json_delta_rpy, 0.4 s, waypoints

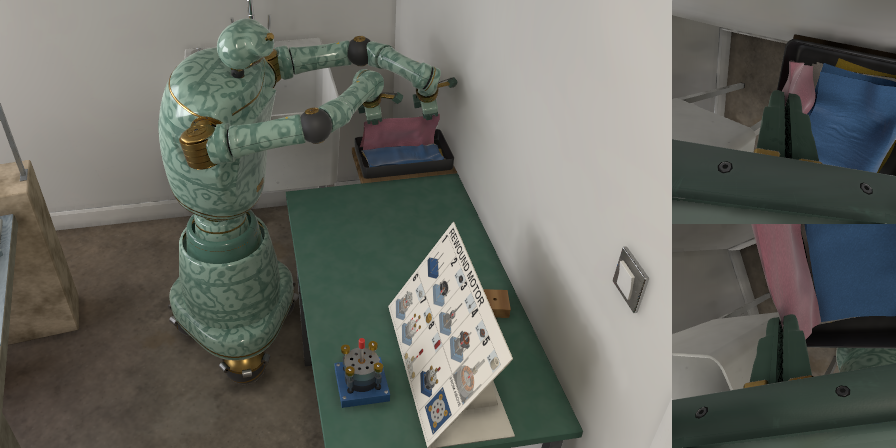R 478 241 132, -1 47 -88, 36 -82 -45, 2. L 640 316 130, 0 47 -88, 35 -83 -44, 2. Base. Camera 946 -1699 1335, -23 74 -63, 96 28 -2

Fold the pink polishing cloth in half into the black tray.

{"right": {"position": {"x": 8.9, "y": -21.0, "z": -18.7}, "rotation": {"roll": 0.8, "pitch": 0.1, "yaw": 0.0}}, "left": {"position": {"x": 9.4, "y": -20.4, "z": -18.9}, "rotation": {"roll": 1.2, "pitch": -0.3, "yaw": -0.4}, "grip": 0.03}, "base": {"forward": 0.0, "left": -0.1, "turn_left": 0.0}}
